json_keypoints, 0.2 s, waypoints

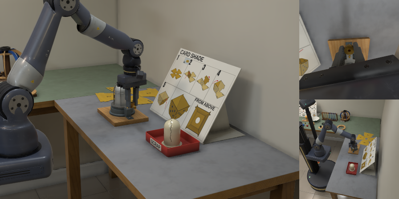R 516 123 89, -1 0 -100, -95 -32 1, 24. Camera -25 -1437 632, 35 89 -30, 93 -37 0
{"arm": {"points": [517.7, 123.3, 209.4, 537.1, 130.2, 89.1, 495.5, 116.4, 89.6]}}

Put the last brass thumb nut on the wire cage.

{"arm": {"points": [516.9, 138.4, 213.6, 534.5, 140.2, 93.4, 496.5, 137.0, 93.8]}}
